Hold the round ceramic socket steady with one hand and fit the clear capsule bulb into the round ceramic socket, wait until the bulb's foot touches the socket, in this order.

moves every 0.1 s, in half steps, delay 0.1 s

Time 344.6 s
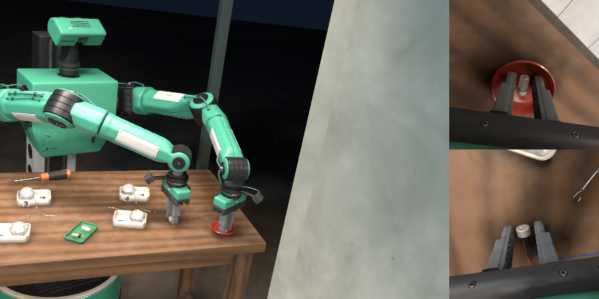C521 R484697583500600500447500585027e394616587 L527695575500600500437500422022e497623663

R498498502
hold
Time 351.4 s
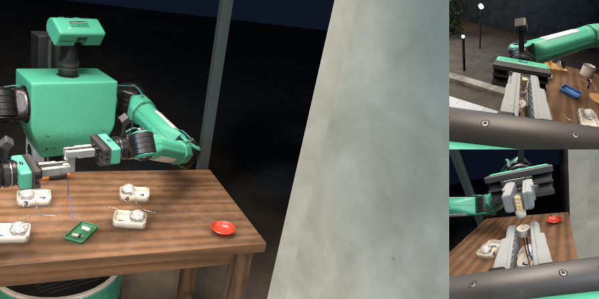C521 R414640537583500556556500417016e293614555 L412629535417502445445499583011e484662649

L500500504
hold
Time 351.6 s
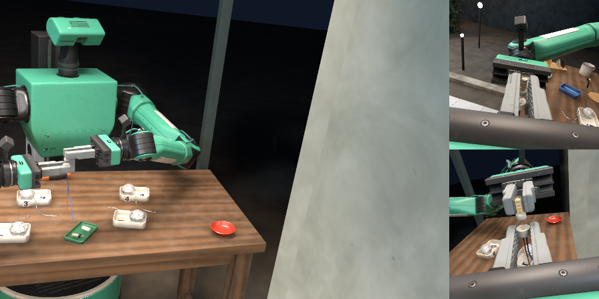C521 R414640537583500556556500417016e293614555 L412629535416502446446499584011e484662648

hold
hold
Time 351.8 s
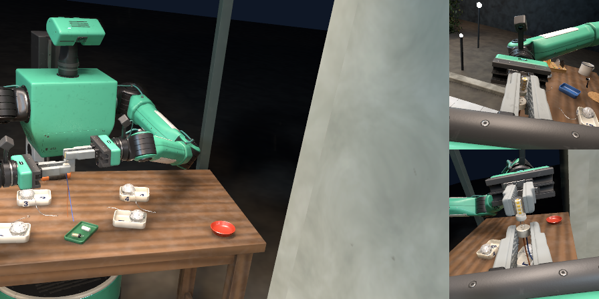C521 R414640537583500556556500417016e293614555 L412629535416502446446499584011e484662648

hold
L500500504
hold
L500500504502500498500
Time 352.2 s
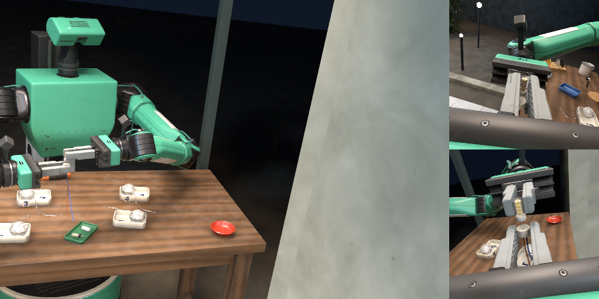C521 R414640537583500556556500417016e293614555 L411629535416502446446499584011e484662648

hold
L500502502500500500500
